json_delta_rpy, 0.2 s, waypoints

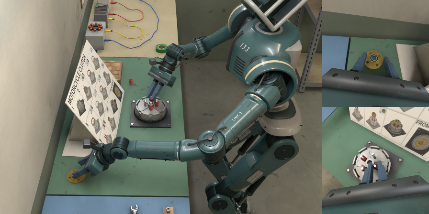R 458 -24 79, 45 46 -76, 71 -70 -1, 14. L 712 359 47, 74 -17 -66, -22 -98 0, 48. Base. Camera 465 1459 1236, -3 -77 -63, -100 1 3

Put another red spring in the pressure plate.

{"right": {"position": {"x": -0.2, "y": 0.2, "z": -0.2}, "rotation": {"roll": 0.2, "pitch": -0.5, "yaw": 0.0}, "grip": 0.26}, "left": {"position": {"x": -0.3, "y": -0.1, "z": -0.3}}, "base": {"forward": -0.1, "left": 0.0, "turn_left": 0.0}}
